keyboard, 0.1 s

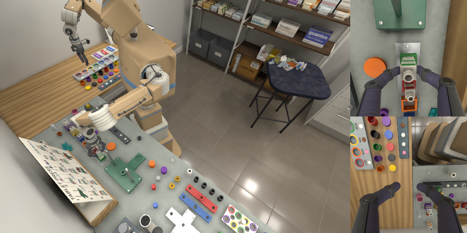R -602 781 1045, 0 100 0, 73 0 -69, 32, tips 0 -25 146, 0 24 146. L -428 1017 472, 0 99 -10, -61 -8 -79, 25, tips 0 21 146, 0 -21 146. Base. Camera 1081, 3 80 60, 100 -4 0

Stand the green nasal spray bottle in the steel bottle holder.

R> x1 L> f2 s1 i2 x15
